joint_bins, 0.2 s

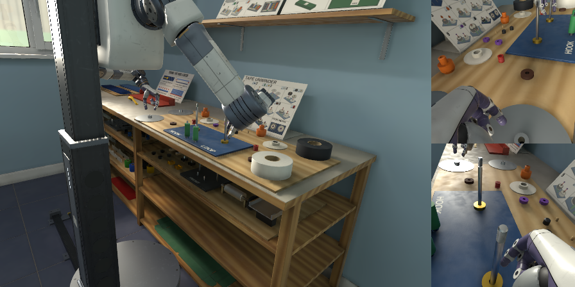R joints 24 36 -42 90 82 -66 -26, 439 -107 862, -40 23 -89, 52 86 -2, 28, tips 15 17 124, 15 76 125, 7 44 70, -10 41 62, -22 40 56. L joints -2 49 11 69 93 -90 -62, 372 478 868, -31 -31 -90, -71 70 0, 22, tips 15 -21 124, 15 -72 125, 6 -44 74, -10 -40 66, -22 -39 60. Torso joints 811. Base. Camera -333 -915 1208, 62 71 -33, 77 -64 5

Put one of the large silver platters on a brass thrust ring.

128 138 139 126 135 128 134 96 128 126 128 128 130 128 128 128 129 128 128 128 128 128 129 128 128 128 128 128 128 128 58 128 128 128 128 128 128 128 128 128 128 128 128 128 128 128 128 128 128 128
